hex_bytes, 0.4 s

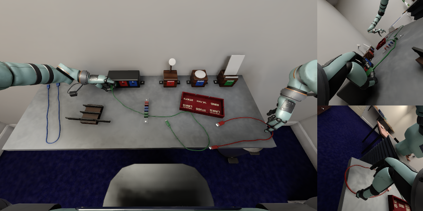R 446 462 193, 0 100 0, -51 0 -86, 49, tips 13 -3 104, 13 81 105, 5 36 63. L -226 484 380, 51 86 2, -86 51 -9, 4, tips 16 -28 91, 15 -51 90, 5 -38 52. Base. Head 0 50. Camera 514, 0 86 51, 100 0 0

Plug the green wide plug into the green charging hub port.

8048047FF8008008006518008008008008008008008008007A28037F5800800800FFF7EB7FB7FA800800800800800800800800800800800
